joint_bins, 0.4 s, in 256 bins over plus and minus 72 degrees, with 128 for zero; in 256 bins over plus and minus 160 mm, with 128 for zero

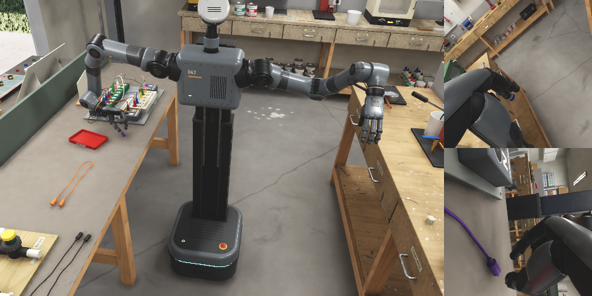R joints -17 105 -94 88 7 83 -68, 14 -466 47, 49 50 -71, -53 82 21, 9, tips 17 29 124, 25 64 125, 6 44 75, -13 40 67. L joints -30 65 65 106 86 -92 -12, 332 635 359, 0 0 -100, -100 0 0, 96, tips 17 13 122, 29 -106 123, 6 -107 125, -18 -107 121. Torso joints 756. Base. Camera 1568 227 1057, -82 -9 -56, -13 99 5

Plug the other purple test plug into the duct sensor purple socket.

127 127 128 128 131 128 128 24 128 128 128 128 128 128 128 128 128 128 128 128 128 128 128 128 128 128 128 255 128 128 128 128 128 128 128 128 128 128 128 128 128 128 128 128
